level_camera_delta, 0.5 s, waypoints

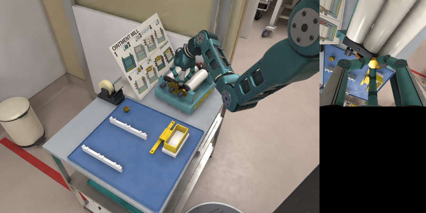R 97 667 813, -9 100 0, 81 7 -59, 19, tips 0 -17 150, 17 10 152, -15 9 151. Base. Camera 825, 0 72 70, 100 0 0

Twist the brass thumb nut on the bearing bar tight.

R500500500497532500497t500523487i468482476m532482476 B500500500
